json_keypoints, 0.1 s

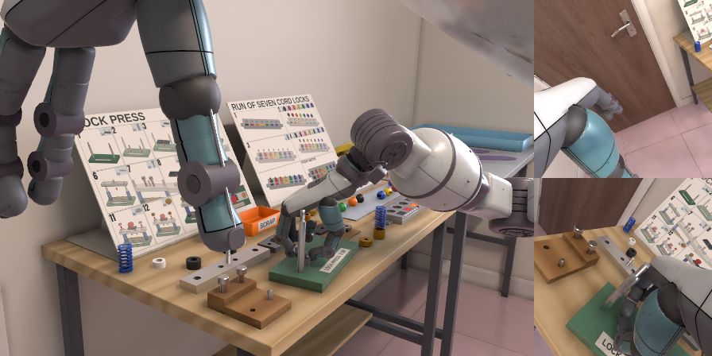R 714 -139 30, 0 0 -100, 97 25 0, 0, tips 24 45 133, 27 68 136, 9 55 85. L 598 428 306, 0 0 -100, -100 0 0, 119, tips 22 14 152, 30 -130 154, 6 -130 154. Base. Camera 396 625 387, 45 -86 -24, -88 -47 2
{"right": {"points": [714.5, -138.6, 150.3, 704.7, -141.7, 30.3, 724.1, -136.7, 30.3], "thumb": [23.9, 45.1, 133.3], "index": [27.4, 67.6, 135.7], "middle": [8.9, 54.9, 85.2]}, "left": {"points": [598.2, 428.3, 426.3, 528.6, 428.3, 306.4, 667.6, 428.4, 306.2], "thumb": [21.5, 13.6, 151.9], "index": [29.9, -129.6, 153.6], "middle": [5.8, -130.2, 154.5]}, "base": [0.0, 0.0, 0.000]}

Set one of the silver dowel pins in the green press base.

{"right": {"points": [714.6, -138.7, 150.1, 704.8, -141.7, 30.1, 724.2, -136.7, 30.1], "thumb": [23.9, 43.7, 133.3], "index": [27.4, 69.8, 135.6], "middle": [8.9, 55.0, 85.2]}, "left": {"points": [598.3, 428.3, 426.3, 528.6, 428.2, 306.4, 667.6, 428.3, 306.2]}, "base": [0.2, 0.1, 0.000]}
